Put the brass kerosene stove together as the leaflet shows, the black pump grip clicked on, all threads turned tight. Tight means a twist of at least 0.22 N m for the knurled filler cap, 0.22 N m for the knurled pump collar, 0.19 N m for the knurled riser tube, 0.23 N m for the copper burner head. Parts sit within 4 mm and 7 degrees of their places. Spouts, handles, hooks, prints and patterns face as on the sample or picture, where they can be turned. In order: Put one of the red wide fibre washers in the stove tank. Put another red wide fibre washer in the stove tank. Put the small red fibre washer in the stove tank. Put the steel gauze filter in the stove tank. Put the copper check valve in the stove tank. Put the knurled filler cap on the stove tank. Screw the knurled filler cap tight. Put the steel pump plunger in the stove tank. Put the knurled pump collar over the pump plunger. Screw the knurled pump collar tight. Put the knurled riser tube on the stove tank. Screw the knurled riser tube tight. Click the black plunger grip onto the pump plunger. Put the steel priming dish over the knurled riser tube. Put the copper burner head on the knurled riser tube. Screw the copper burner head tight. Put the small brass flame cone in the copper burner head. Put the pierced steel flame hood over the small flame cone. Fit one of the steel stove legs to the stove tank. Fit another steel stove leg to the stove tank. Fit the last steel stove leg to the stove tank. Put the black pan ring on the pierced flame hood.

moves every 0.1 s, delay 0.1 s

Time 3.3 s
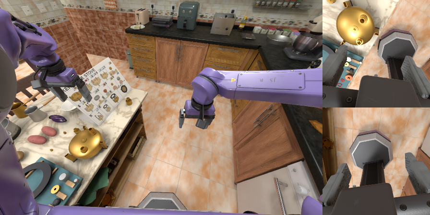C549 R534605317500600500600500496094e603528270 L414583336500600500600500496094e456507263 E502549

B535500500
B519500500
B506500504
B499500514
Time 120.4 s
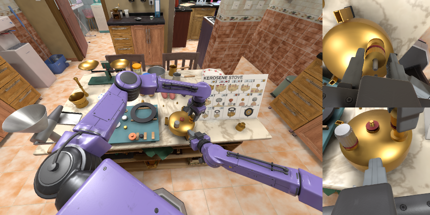C549 R542650336473551581595499532000e614582245 L549642355500600500552500414040e470566337 E531549

L501501502499421500500
L501502502500421500500e507485496
L501501502500422500500
L500501502500423500500
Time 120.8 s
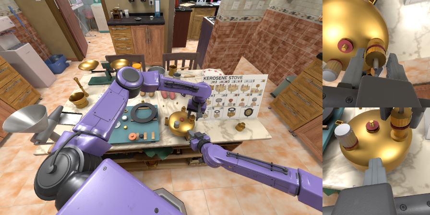C549 R542651336473551581595499532000e614583245 L549643355500600500598500479040e472562336 E531549

L500501502500440499500
L500501502500461499500
hold
L500501502499493500485
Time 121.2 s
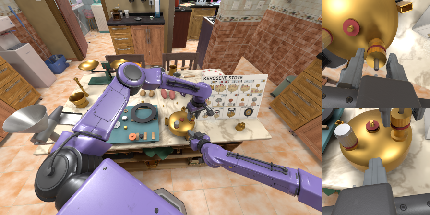C549 R542651336473551581595499532000e614583245 L549643356500600501592500538040e474557334 E531549

hold
hold
L500501501
L500501501500502500500e498502501
L500501501500519500500e496507503
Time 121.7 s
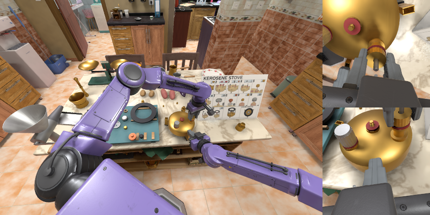C549 R542651336473551581595499532000e614583245 L549643356500600500591500541031e474557334 E531549

L500501501500541500490
L500501501500560500500e492515505
L500501501500571500500
L500501501500576500500e493518505
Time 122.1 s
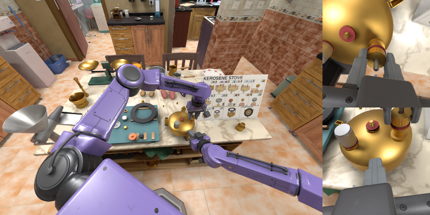C549 R542651336473552581595499532000e614583245 L549643355500600500600500504031e473559335 E531549

L500501501500578500500
L501501501500578500500e493520504
L501501501500579500500
L501501501500578500500
